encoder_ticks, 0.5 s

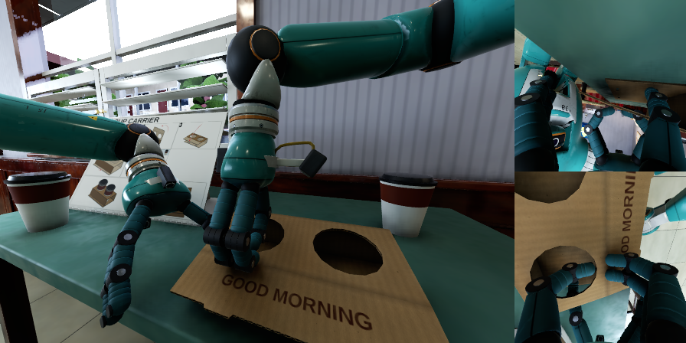R joints 122 56 -89 125 99 -72 -53, 366 -55 36, -12 8 -99, -82 55 14, 12, tips 0 -15 129, 12 15 130, -12 14 130. L joints 102 52 -78 94 -47 75 7, 386 14 25, -64 -44 -63, 64 -75 -12, 126, tips 0 75 145, 12 -74 147, -12 -74 147. Torso joints 328. Base. Camera 178 -22 169, 96 -23 -14, -23 -97 0
3438,2690,1040,3473,3174,1232,1441,12,0,-15,129,12,15,130,-12,14,130,3207,2640,1163,3117,1518,2904,2128,126,0,75,145,12,-74,147,-12,-74,147,328,0,0,2048

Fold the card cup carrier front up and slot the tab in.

3335,2740,1098,3371,3388,1265,1208,13,0,-15,129,12,14,130,-12,16,132,3210,2626,1149,3100,1519,2921,2146,117,0,69,148,12,-74,147,-12,-74,147,327,0,0,2048
